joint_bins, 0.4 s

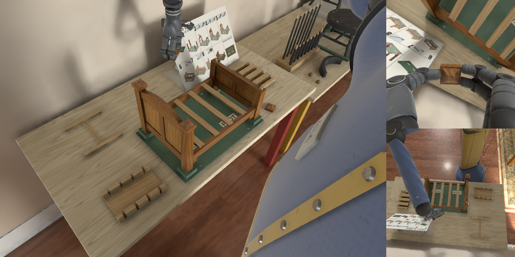R joints 80 71 -100 81 -70 0 3, 693 -720 1000, 0 2 -100, -13 99 2, 36, tips 0 -30 158, 15 28 160, -15 28 160. Torso joints 947. Base. Camera 206 165 1694, 26 -59 -77, -91 -42 2

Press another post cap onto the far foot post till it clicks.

117 158 135 148 133 125 167 36 128 128 128 128 128 128 128 128 128 128 128 128 128
